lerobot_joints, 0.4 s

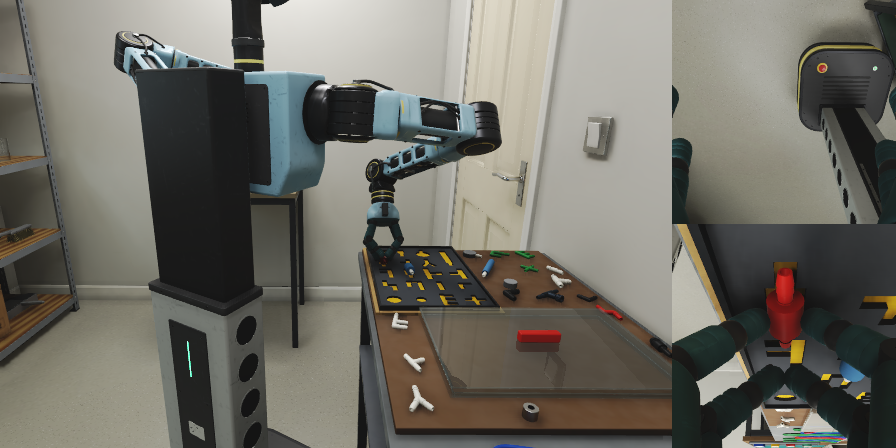R joints 85 46 -115 116 -87 89 -51, 285 -214 50, -43 -26 -87, 52 -86 0, 16, tips 19 -15 131, 19 17 131, -19 8 128, -19 -7 128. L joints -9 120 14 127 -63 75 -51, 368 300 254, 0 0 -100, 0 -100 0, 112, tips 19 66 131, 19 -66 131, -19 -66 131, -19 66 131. Torso joints 754. Base. Camera -645 -620 430, 83 49 -29, 51 -86 1
{"right_j1.pos": 84.6, "right_j2.pos": 45.9, "right_j3.pos": -114.8, "right_j4.pos": 115.8, "right_j5.pos": -86.9, "right_j6.pos": 89.1, "right_j7.pos": -51.3, "right_grip.pos": 14, "right_thumb_x.pos": 18.5, "right_thumb_y.pos": -15.1, "right_thumb_z.pos": 130.8, "right_index_x.pos": 18.6, "right_index_y.pos": 16.9, "right_index_z.pos": 130.6, "right_middle_x.pos": -18.6, "right_middle_y.pos": 7.7, "right_middle_z.pos": 128.1, "right_ring_x.pos": -18.6, "right_ring_y.pos": -7.2, "right_ring_z.pos": 128.0, "left_j1.pos": -9.2, "left_j2.pos": 120.4, "left_j3.pos": 14.1, "left_j4.pos": 126.7, "left_j5.pos": -63.5, "left_j6.pos": 75.1, "left_j7.pos": -50.5, "left_grip.pos": 100, "left_thumb_x.pos": 18.6, "left_thumb_y.pos": 66.1, "left_thumb_z.pos": 131.0, "left_index_x.pos": 18.6, "left_index_y.pos": -66.1, "left_index_z.pos": 131.0, "left_middle_x.pos": -18.6, "left_middle_y.pos": -66.1, "left_middle_z.pos": 131.0, "left_ring_x.pos": -18.6, "left_ring_y.pos": 66.2, "left_ring_z.pos": 131.0, "t1.pos": 754.1, "forward.pos": 0.0, "left.pos": 0.0, "turn_left.pos": 0.0}

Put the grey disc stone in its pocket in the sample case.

{"right_j1.pos": 85.3, "right_j2.pos": 46.4, "right_j3.pos": -114.4, "right_j4.pos": 116.5, "right_j5.pos": -86.3, "right_j6.pos": 89.8, "right_j7.pos": -51.2, "right_grip.pos": 29, "right_thumb_x.pos": 18.5, "right_thumb_y.pos": -23.1, "right_thumb_z.pos": 130.8, "right_index_x.pos": 18.6, "right_index_y.pos": 23.8, "right_index_z.pos": 130.6, "right_middle_x.pos": -18.6, "right_middle_y.pos": 22.2, "right_middle_z.pos": 130.2, "right_ring_x.pos": -18.6, "right_ring_y.pos": -22.1, "right_ring_z.pos": 130.2, "left_j1.pos": -9.2, "left_j2.pos": 120.4, "left_j3.pos": 14.1, "left_j4.pos": 126.7, "left_j5.pos": -63.5, "left_j6.pos": 75.1, "left_j7.pos": -50.5, "left_grip.pos": 100, "left_thumb_x.pos": 18.6, "left_thumb_y.pos": 66.1, "left_thumb_z.pos": 131.0, "left_index_x.pos": 18.6, "left_index_y.pos": -66.1, "left_index_z.pos": 131.0, "left_middle_x.pos": -18.6, "left_middle_y.pos": -66.1, "left_middle_z.pos": 131.0, "left_ring_x.pos": -18.6, "left_ring_y.pos": 66.2, "left_ring_z.pos": 131.0, "t1.pos": 754.1, "forward.pos": 0.0, "left.pos": 0.0, "turn_left.pos": 0.0}
